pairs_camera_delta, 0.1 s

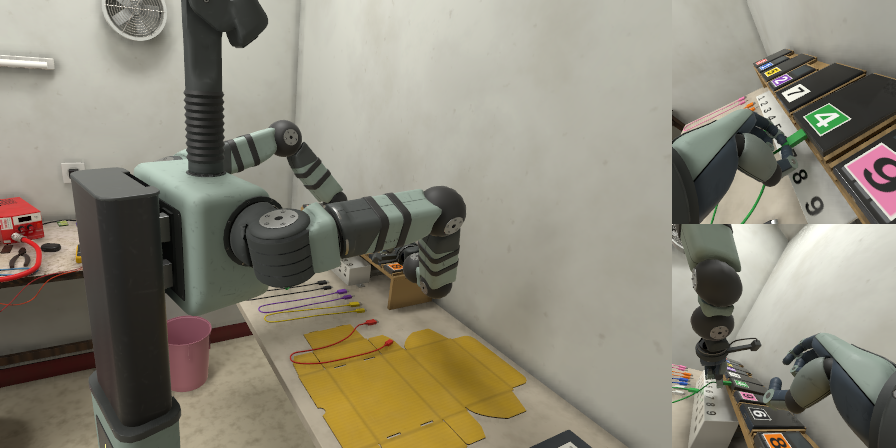R 130 41 1198, -41 18 89, 25 -92 30, 13, tips 14 21 91, 14 58 91, 5 36 62, -8 34 56. L 26 74 1434, 37 78 51, 46 32 -83, 0, tips 14 -33 89, 16 -46 90, 6 -38 53, -8 -36 47. Base. Camera 647, 8 -94 -33

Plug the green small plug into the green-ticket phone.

R: position x=+3 y=+2 z=+2 rotation rx=-0.1 ry=-0.1 rz=+0.3 thumb thumb_x=+0 thumb_y=+0 thumb_z=+0 index index_x=+0 index_y=+0 index_z=+0 middle middle_x=+0 middle_y=+0 middle_z=+0 ring ring_x=+0 ring_y=+0 ring_z=+0 | L: position x=+19 y=-2 z=+4 rotation rx=+0.3 ry=+1.2 rz=-0.7 grip=+1 thumb thumb_x=+1 thumb_y=-5 thumb_z=-2 index index_x=+1 index_y=+7 index_z=-2 ring ring_x=+0 ring_y=+0 ring_z=+0 | base forward=+0 left=+0 turn_left=+0.0
